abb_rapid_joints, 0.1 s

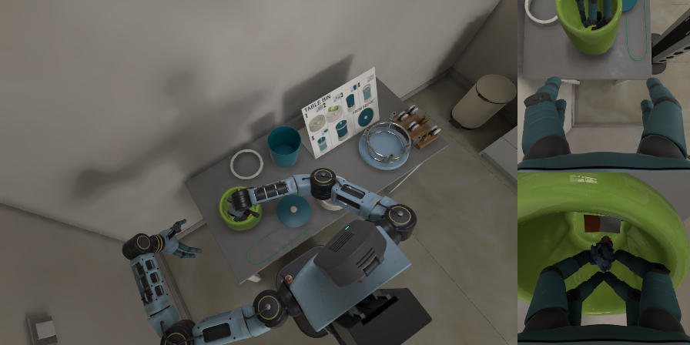R joints 73 -13 -82 62 58 -81 -45, 483 172 136, 24 14 -96, -50 86 0, 27, tips 19 -21 130, 19 22 131, -19 6 132, -19 -6 132. L joints 80 81 -71 88 118 -95 10, 443 391 266, 0 -50 -87, -100 0 0, 112, tips 19 66 131, 19 -66 131, -19 -66 131, -19 66 131. Torso joints 668. Base. Camera 91 176 1313, 38 -14 -91, -52 -85 -9
T_ROB_R: MoveAbsJ [73.1,-13.4,-81.8,62.4,58.5,-81.4,-45.4], vmax, fine, tool0;
T_ROB_R: g_MoveTo 27.3;
T_ROB_R: Set_thumb [18.6,-21.2,130.3];
T_ROB_R: Set_index [18.6,22.3,130.5];
T_ROB_R: Set_middle [-18.6,5.7,131.5];
T_ROB_R: Set_ring [-18.6,-6.0,131.6];
T_ROB_L: MoveAbsJ [79.5,81.3,-70.7,87.8,117.9,-94.7,9.7], vmax, fine, tool0;
T_ROB_L: g_MoveTo 111.7;
T_ROB_L: Set_thumb [18.6,66.1,131.1];
T_ROB_L: Set_index [18.6,-66.0,131.1];
T_ROB_L: Set_middle [-18.6,-66.0,131.1];
T_ROB_L: Set_ring [-18.6,66.1,131.0];
Set_torso [667.8];
Set_base [0.0,0.0,0.0];

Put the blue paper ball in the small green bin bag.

T_ROB_R: g_MoveTo 12.6;
T_ROB_R: Set_thumb [18.6,-20.7,130.3];
T_ROB_R: Set_index [18.6,19.8,130.0];
T_ROB_R: Set_middle [-18.6,2.7,130.5];
T_ROB_R: Set_ring [-18.6,-4.0,130.6];
T_ROB_L: Set_middle [-18.6,-66.1,131.0];
Set_base [0.0,0.1,0.0];
